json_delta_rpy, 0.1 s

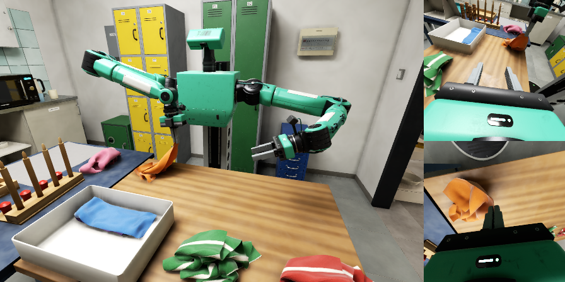R 400 -60 163, 7 14 -99, -1 99 14, 2. L 531 312 205, 13 -93 -34, -99 -14 -1, 52. Base. Camera 1189 341 516, -89 -26 -38, -28 96 0

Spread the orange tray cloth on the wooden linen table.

{"right": {"position": {"x": 4.9, "y": 4.6, "z": 7.9}, "rotation": {"roll": 1.0, "pitch": 0.1, "yaw": -2.5}, "grip": 0.05}}
